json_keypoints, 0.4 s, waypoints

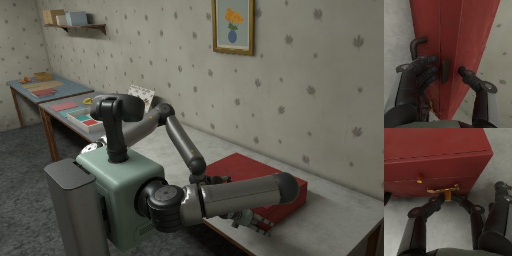R 569 -163 47, 77 -1 -64, -3 -100 -2, 8, tips 0 -14 145, 23 92 137, 0 12 147, -23 92 137. L 599 16 109, 80 -1 -61, 60 -4 80, 41, tips 0 30 145, 23 -28 147, 0 -29 147, -23 -29 146. Base. Camera -362 -874 949, 60 71 -36, 74 -66 -6
{"right": {"points": [476.6, -162.3, 124.5, 568.9, -149.6, 47.6, 568.2, -177.2, 47.1], "thumb": [0.0, -13.7, 145.2], "index": [23.0, 91.7, 137.4], "middle": [0.0, 11.7, 146.7], "ring": [-23.0, 91.8, 137.4]}, "left": {"points": [503.8, 17.6, 181.5, 617.7, 15.0, 133.0, 580.9, 17.3, 84.6], "thumb": [0.0, 30.0, 145.2], "index": [23.0, -28.2, 146.6], "middle": [0.0, -28.5, 146.7], "ring": [-23.0, -29.1, 146.3]}, "base": [0.0, 0.0, 0.000]}

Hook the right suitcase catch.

{"right": {"points": [477.1, -161.0, 133.0, 569.2, -152.1, 55.9, 568.7, -172.1, 55.6], "thumb": [0.0, -11.1, 144.6], "index": [23.0, 91.9, 137.8], "middle": [0.0, 9.3, 146.1], "ring": [-23.0, 92.0, 137.3]}, "left": {"points": [503.8, 18.0, 179.6, 612.9, 15.7, 124.6, 584.7, 17.4, 88.0], "thumb": [0.0, 24.4, 144.4], "index": [23.0, -28.4, 146.5], "middle": [0.0, -28.8, 146.7], "ring": [-23.0, -29.0, 146.2]}}
